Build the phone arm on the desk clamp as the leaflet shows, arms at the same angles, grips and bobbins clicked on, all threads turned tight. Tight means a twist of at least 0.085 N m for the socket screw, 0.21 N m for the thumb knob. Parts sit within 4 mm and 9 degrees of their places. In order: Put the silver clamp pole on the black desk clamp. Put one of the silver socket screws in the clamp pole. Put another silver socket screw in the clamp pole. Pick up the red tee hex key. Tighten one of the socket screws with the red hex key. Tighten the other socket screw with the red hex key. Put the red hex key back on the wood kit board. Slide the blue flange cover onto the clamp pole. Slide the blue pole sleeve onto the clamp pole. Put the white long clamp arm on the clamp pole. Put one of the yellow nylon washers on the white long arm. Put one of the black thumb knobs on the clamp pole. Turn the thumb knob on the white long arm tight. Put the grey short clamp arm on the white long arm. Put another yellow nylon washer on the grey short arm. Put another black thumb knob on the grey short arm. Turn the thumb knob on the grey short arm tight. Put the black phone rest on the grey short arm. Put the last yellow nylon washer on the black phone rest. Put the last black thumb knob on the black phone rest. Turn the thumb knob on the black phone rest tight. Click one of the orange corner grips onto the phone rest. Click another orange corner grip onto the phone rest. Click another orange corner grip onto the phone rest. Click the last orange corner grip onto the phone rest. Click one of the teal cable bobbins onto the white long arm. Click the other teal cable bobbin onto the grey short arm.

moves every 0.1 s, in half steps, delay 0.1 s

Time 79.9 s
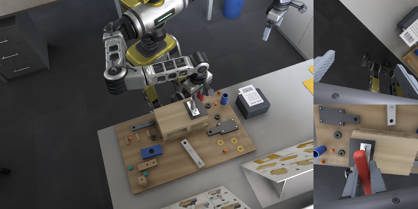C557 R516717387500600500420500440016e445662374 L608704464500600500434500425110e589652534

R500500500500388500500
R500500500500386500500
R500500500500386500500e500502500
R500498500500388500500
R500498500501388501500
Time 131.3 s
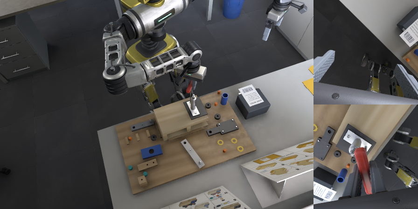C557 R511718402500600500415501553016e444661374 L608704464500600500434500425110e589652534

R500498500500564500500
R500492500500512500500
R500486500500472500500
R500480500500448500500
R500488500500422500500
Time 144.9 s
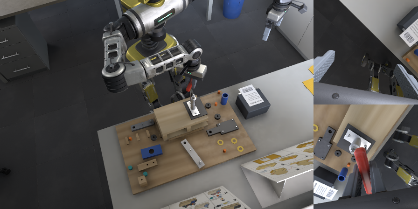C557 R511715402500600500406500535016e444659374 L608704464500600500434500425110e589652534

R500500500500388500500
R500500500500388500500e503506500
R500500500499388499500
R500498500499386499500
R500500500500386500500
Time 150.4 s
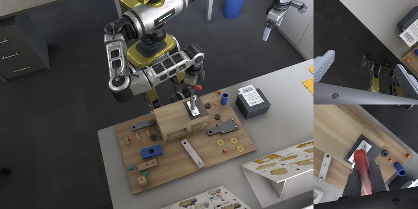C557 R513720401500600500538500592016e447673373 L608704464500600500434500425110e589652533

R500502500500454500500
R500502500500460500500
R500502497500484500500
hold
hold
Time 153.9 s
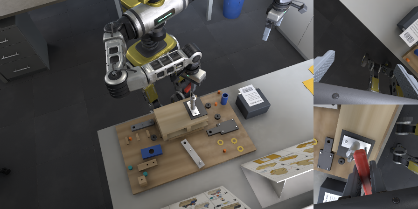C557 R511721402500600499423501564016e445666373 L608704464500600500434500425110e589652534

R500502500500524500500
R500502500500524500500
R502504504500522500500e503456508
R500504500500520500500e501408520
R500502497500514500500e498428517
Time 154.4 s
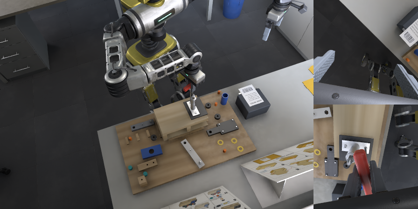C557 R511721402500600499440501580016e445662374 L608704464500600500434500425110e589652534

hold
hold
hold
R499496499500494500505
R499492499500486500500
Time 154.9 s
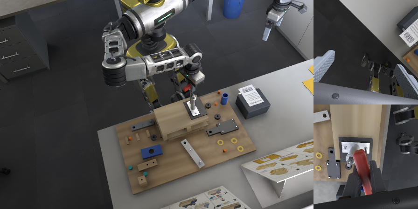C557 R511721402500600500445501584016e445653376 L608704464500600500434500425110e589652534

R500486500500470500500
R500480500500450500500
R501486501500426500500
R500496500500408500500
R500500500500400500500
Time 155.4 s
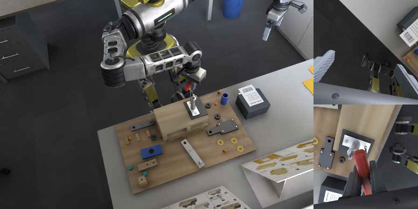C557 R511718402500600500418500557016e444654376 L608704464500600500434500425110e589652534

R500502500500398500500e500508497
R500500500499398499500
R500500500499398499500
R500500500500398500500
R500500500500398500500
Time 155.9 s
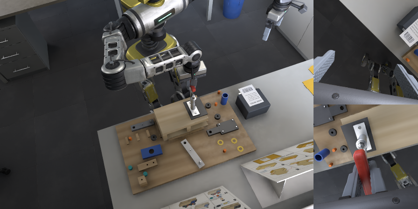C557 R511718402501600500403501476016e444657375 L608704464500600500434500425110e589652534

R500500500500396500500
R500500500500404500500
R500500500500440500500
R500500500500478500500
hold
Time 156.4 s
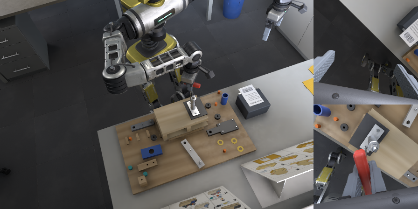C557 R511718402500600500461501408016e444660374 L608704464500600500434500425110e589652534

hold
R499502501500500500508
R494506503
R493510502
R494510503e497500500
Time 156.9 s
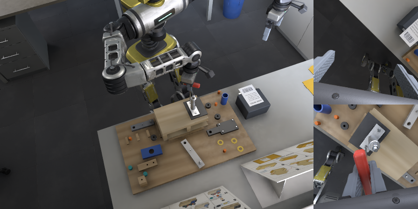C557 R510719402500600500463501407016e444661374 L608704464500600500434500425110e589652534

R497508503e499494501
R500506500500504500500e500500500
R501506499500528500500e504500501
R506506497499556501500
R507506496499568501500
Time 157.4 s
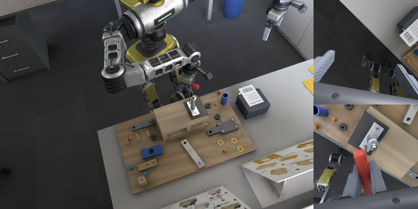C557 R510720402501600500455501411016e444660374 L608704464500600500434500425110e589652534

R506506497500566500500
R504506498500542500500
hold
hold
hold
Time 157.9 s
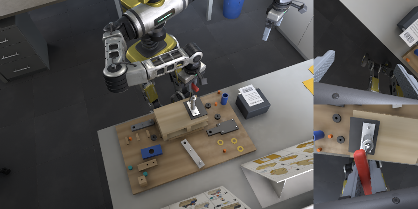C557 R511720402500600499422500438016e445659374 L608704464500600500434500425110e589652534

R499502499500496500505
R499498499500486500500
R500490500500468500500
R500484500500448500500
R500488500500422500500
R500496500501398501500e503504500
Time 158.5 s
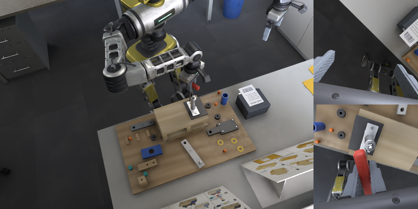C557 R511718402500600499438500421016e445659374 L608704464500600500434500425110e589652534

R500500500501386501500
R500500500500392500500
R500500500500432500500
R500500500500476500500
hold
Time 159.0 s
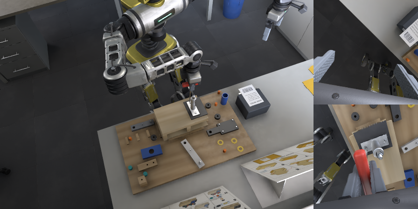C557 R511718402500600500521500402016e445662374 L608704464500600500434500425110e589652534

hold
R497502500500500500500
R496506502
R494510503
R496510502
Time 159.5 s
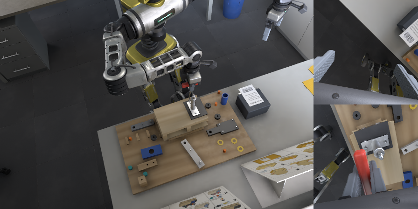C557 R511719402500600500522500403016e445662374 L608704464500600500434500425110e589652534

R497510500
R500508500500502500500
R500504500500514500500
R500500500500520500500
R500500500500490500500
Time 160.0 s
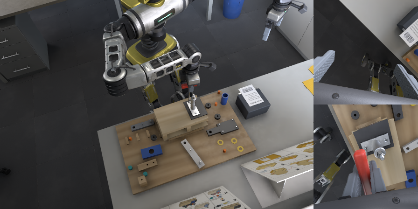C557 R510721402500600500516500401016e444663374 L608704464500600500434500425110e589652534

R500500500500454500500
R500500500500460500500
hold
hold
R500500500500516500508
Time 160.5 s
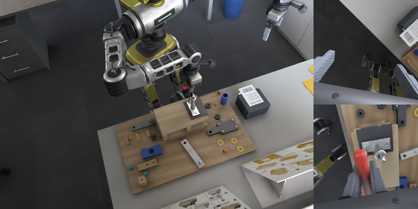C557 R510721402500600500536500407016e444664373 L608704464500600500434500425110e589652534

R500500500500534500500
R503500500500550500500e503488503
R506500500500562500500
R506500500500568500500
R504500498499564499500
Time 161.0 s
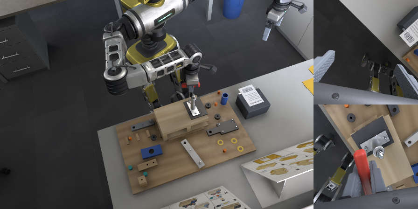C557 R511721402499600500495500400016e445662374 L608704464500600500434500425110e589652534

R503500500500540497500
hold
hold
R501500499500538500500
R501500499500572500500
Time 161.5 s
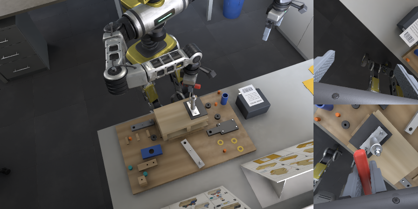C557 R511721402500600500469500405016e445662374 L608704464500600500434500425110e589652534

R500498500500554500500
hold
hold
hold
R500500500500534500500
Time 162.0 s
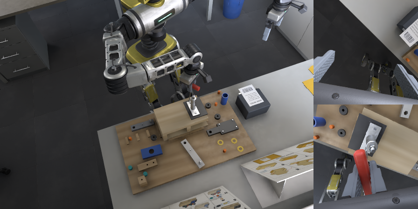C557 R511721402500600500441500420016e445661374 L608704464500600500434500425110e589652534

R500500500500568500500e500486503
R500500500500580500500
R500500500500576500500
R500500500500548500500
hold
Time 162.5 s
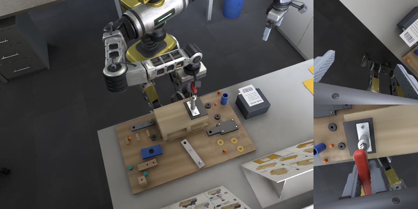C557 R511721402500600500408500461016e445659374 L608704464500600500434500425110e589652534

R500500500500502500500
hold
R500500500500506500500
R500500500500534500500
R500500500500564500500
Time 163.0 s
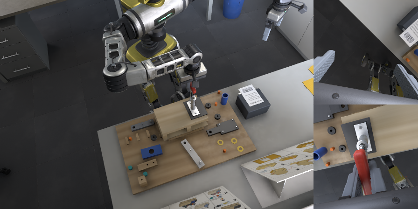C557 R511721402500600500405500470016e445659374 L608704464500600500434500425110e589652534

R500498500500578500500
R500498500500576500500
R500500500500548500500
hold
hold
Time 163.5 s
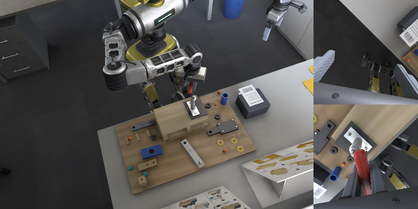C557 R511721402500600500404500529016e445658375 L608704464500600500434500425110e589652534

hold
R500500500500534500500
R500500500500566500500e502486504
R500500500500578500500
R499498501500574500500
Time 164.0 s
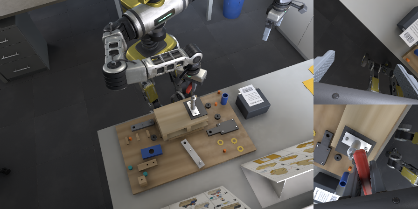C557 R511721402500600500414500551016e445656375 L608704464500600500434500425110e589652534

R499500501501548501500
R500500500
R501500499500502500500
hold
R500498500500498500505
R500496500500494500500
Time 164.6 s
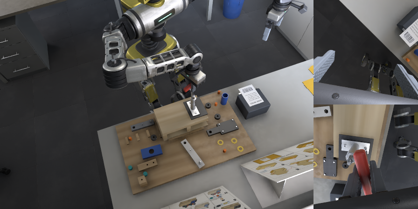C557 R511721402500600500437500578016e445655376 L608704464500600500434500425110e589652534

R500492500500486500500
R500486500500470500500
R500484500500450500500
R500490500500422500500
R500496500500400500500
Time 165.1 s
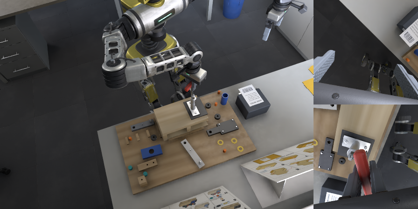C557 R511718402500600500421500561016e445655376 L608704464500600500434500425110e589652534

R500500500500390500500
R500500500500388500500e500508497
R500500500500388500500
R500500500500386500500
R500500500500386500500
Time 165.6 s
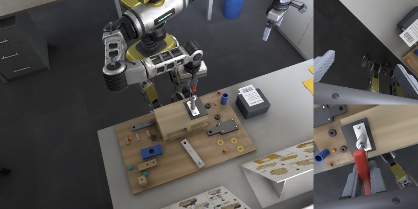C557 R511718402500600500406500467016e445658375 L608704464500600500434500425110e589652534

R500500500500388500500
R500500500500388500500
R500500500500388500500e499506499
R500500500500386500500
R500500500500386500500
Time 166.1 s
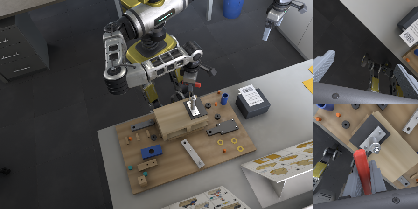C557 R511718402500600499472499404016e445661374 L608704464500600500434500425110e589652534

R500500500500388500500
R500500500500388500500
R500500500500388500500e499506499
R500500500501386501500
R500498500501386501500
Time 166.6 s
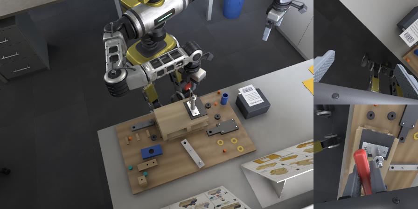C557 R511718402501600500576499436016e445664373 L608704464500600500434500425110e589652534

R500500500500388500500
R500500500500388500500
R500500500500386500500e500502500
R501500501500386500500
R500500500500388500500
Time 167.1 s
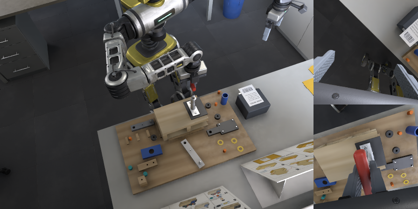C557 R511718402500600500594500535016e445666373 L608704464500600500434500425110e589652534

R500500500500388500500
R500500500500394500500
R500498500500434500500
R500500500500476500500
hold
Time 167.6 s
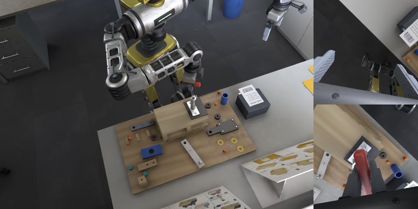C557 R511718402500600500530500595016e445669373 L608704464500600500434500425110e589652534

hold
R501502499500500500508
R503506497
R503508497
R503510497
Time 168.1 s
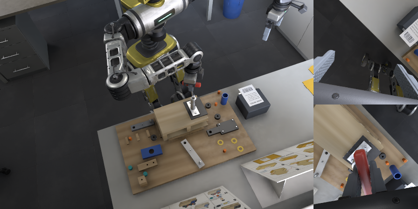C557 R512719401500600501528499596016e446669373 L608704464500600500434500425110e589652534

R503508497
R501506499500506500500
R499502501500530500500
R496502504499554501500e501490501
R494500503499566501500
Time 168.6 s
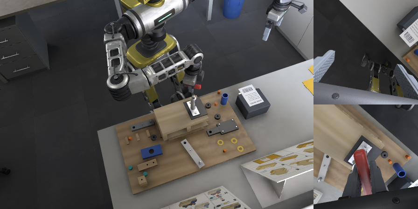C557 R512721401500600500542500591016e446670373 L608704464500600500434500425110e589652534

R494500503500564500500
R496500502500540500500
R499500501500514500500
hold
hold
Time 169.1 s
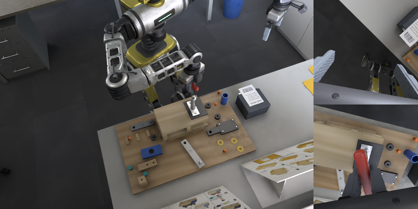C557 R511721402500600500572500569016e445669373 L608704464500600500434500425110e589652534

R500500500500534500500
R500500500500568500500
R500500500500580500500
R500498500500576500500
R500498500500548500500
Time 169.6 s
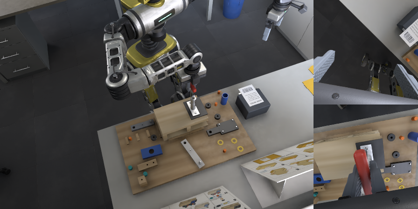C557 R511721402499600500596501529016e445668373 L608704464500600500434500425110e589652534

hold
hold
hold
R500500500500534500500e497490500
R500500500500568500500
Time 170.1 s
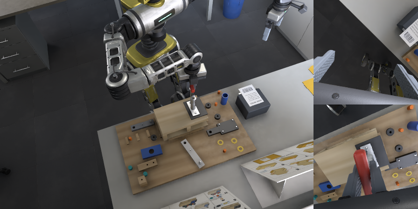C557 R511721402499600500599500513016e445668373 L608704464500600500434500425110e589652534

R500500500500580500500
R500500500500576500500
R500500500500548500500
hold
hold
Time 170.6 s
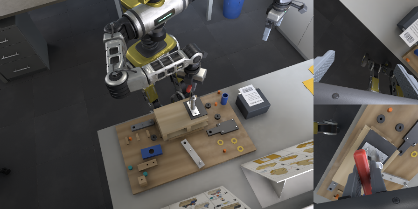C557 R511721402500600500590501456016e445667373 L608704464500600500434500425110e589652534

R500500500500500500500
hold
R500500500500506500500
R500500500500534500500
R500500500500564500500
R500498500500578500500
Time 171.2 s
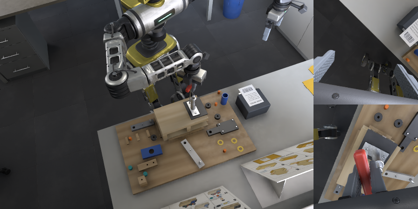C557 R511721402500600501581501441016e445667373 L608704464500600500434500425110e589652534

R500498500499576499500
R500500500499548499500
hold
hold
hold
